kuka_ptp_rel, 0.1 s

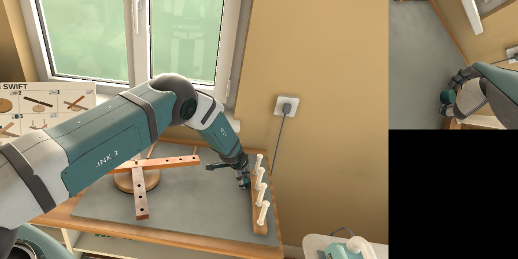R joints 18 73 68 -2 -31, 739 -226 32, 4 -34 -94, 99 11 0, 44, tips 16 17 124, 24 77 125, 7 77 125. Torso joints 697. Base. Camera -17 -309 706, 79 30 -54, 40 -91 7

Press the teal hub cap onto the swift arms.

; hold
